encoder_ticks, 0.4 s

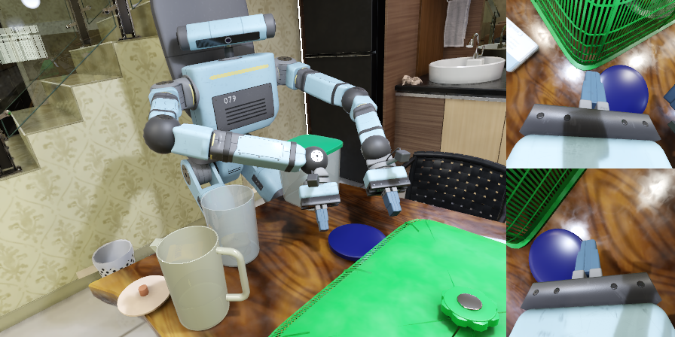R joints 86 26 -105 80 -133 78 102, 764 -217 73, 53 -38 -75, -59 -81 0, 0. L joints 76 2 -84 48 -120 35 20, 858 -68 93, 64 -44 -63, -57 -82 0, 0. Torso joints 215. Camera 1261 -701 539, -79 48 -39, 57 81 -13
3032,2343,850,2962,539,2931,3212,0,2908,2074,1090,2598,688,2447,2274,0,215

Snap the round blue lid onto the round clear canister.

3020,2343,836,2962,520,2925,3232,0,2876,2039,1094,2520,726,2386,2191,0,219
